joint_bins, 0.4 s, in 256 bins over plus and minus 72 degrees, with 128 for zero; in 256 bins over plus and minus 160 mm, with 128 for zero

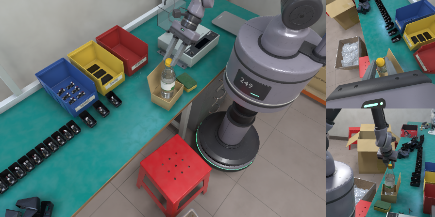R joints 63 29 136 94 34 16, 324 -297 992, 57 -7 -82, -12 -99 0, 31. Torso joints 221. Camera 861 122 1644, -43 -36 -83, -66 75 2

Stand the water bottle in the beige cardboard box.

128 135 127 138 130 115 0 128
